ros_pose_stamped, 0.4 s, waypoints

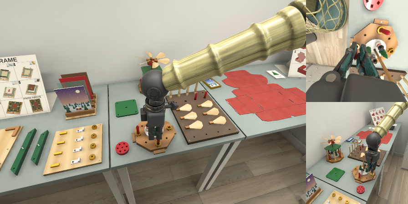R 485 68 100, 0 -1 -100, 97 25 0, 11. Camera 133 14 575, 74 13 -66, 17 -99 0
pose: {position: {x: 0.4853, y: 0.0676, z: 0.0996}, orientation: {x: 0.611, y: 0.792, z: -0.002, w: 0.002}}
gripper: {position: 0.0111}

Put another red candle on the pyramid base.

pose: {position: {x: 0.4856, y: 0.0677, z: 0.0945}, orientation: {x: 0.611, y: 0.792, z: -0.001, w: 0.002}}
gripper: {position: 0.0091}
